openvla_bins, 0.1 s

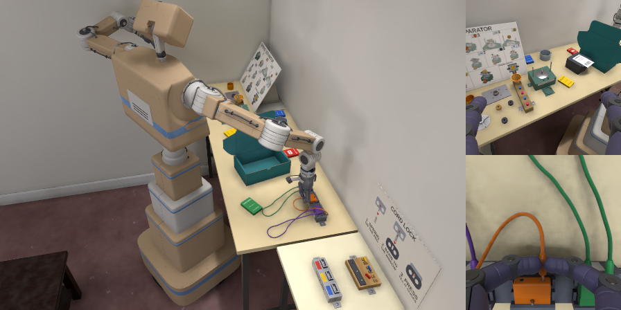R 302 189 1549, 0 78 63, -15 -62 77, 1, tips 0 -9 128, 0 8 129. L -350 -579 1938, 86 51 7, -26 55 -79, 126, tips 0 75 146, 0 -74 147. Base. Camera 1159, -3 -78 -63

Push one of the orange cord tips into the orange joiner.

130 127 128 128 128 128 0 128 128 128 128 128 128 128 128 128 128 128 128 255 128 128 128 128 128 128 128 128 128
